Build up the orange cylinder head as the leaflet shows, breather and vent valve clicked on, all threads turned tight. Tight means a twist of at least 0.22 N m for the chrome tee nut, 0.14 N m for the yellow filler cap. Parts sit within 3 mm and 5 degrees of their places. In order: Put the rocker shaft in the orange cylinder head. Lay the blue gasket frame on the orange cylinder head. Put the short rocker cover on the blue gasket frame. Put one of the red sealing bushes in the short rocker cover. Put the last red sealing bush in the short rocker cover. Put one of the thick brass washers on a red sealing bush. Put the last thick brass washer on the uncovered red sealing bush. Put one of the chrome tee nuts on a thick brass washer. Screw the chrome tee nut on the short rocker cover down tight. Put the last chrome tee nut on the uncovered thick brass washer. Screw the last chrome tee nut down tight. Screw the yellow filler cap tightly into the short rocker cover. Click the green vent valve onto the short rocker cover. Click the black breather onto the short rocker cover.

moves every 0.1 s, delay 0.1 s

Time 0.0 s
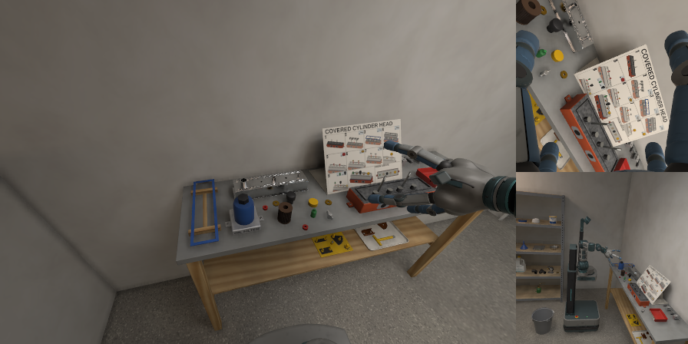C538 R590579344473549583584470545160t500407658i593500658m500593658r407500658e568554244 E490537

hold
R500497500
R500491500e500491500
R500483500e500482500
R500476500e500478500
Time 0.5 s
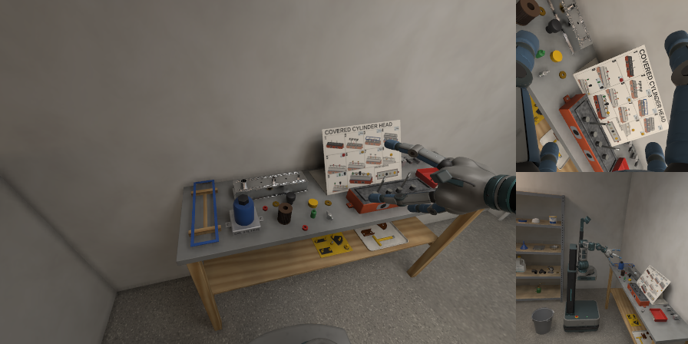C538 R590578344473549583584470545160t500407658i593500658m500593658r407500658e568555244 E490538

R500474500e501479501
R500477500e501479501
R500479500e500479500
R500480500e500479500
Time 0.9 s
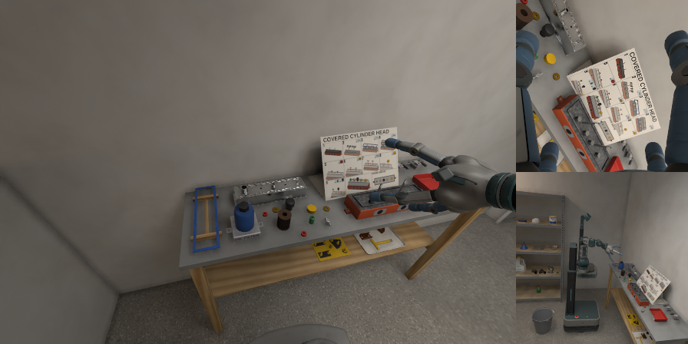C538 R590577344473549583584470545160t500407658i593500658m500593658r407500658e568555245 E490537

R500482500e499479499
R500488500e498482499
Re499491499
hold
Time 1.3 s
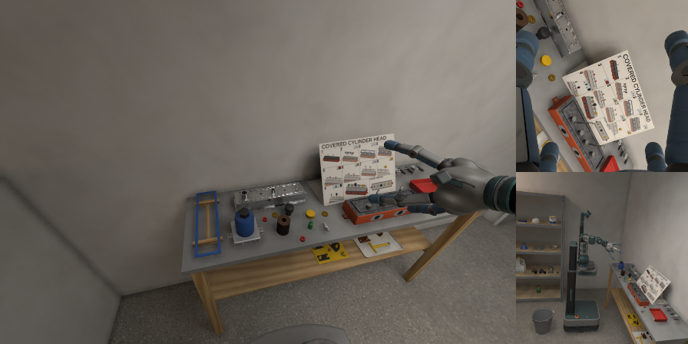C538 R590579344473549583584470545160t500407658i593500658m500593658r407500658e568555244 E490537

hold
hold
hold
B500500498
B500500492
